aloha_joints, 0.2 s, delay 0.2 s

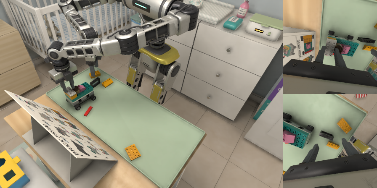R joints 73 37 -93 117 -109 85 -52, 350 -105 113, 0 0 -100, -72 -69 0, 76. L joints 82 -10 -98 38 -89 80 -39, 539 -50 132, 0 0 -100, -100 -4 0, 30. Torso joints 458. Base. Camera 789 657 787, -52 -48 -71, -71 71 4
[1.439, -0.177, -1.715, 0.664, -1.554, 1.395, -0.683, 0.27, 1.267, 0.641, -1.624, 2.040, -1.897, 1.477, -0.910, 0.69, 0.458, 0.000, 0.000, 0.000]

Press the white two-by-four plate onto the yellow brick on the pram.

[1.433, -0.179, -1.717, 0.659, -1.555, 1.390, -0.686, 0.01, 1.267, 0.641, -1.624, 2.040, -1.896, 1.476, -0.910, 0.69, 0.458, 0.000, 0.000, 0.000]
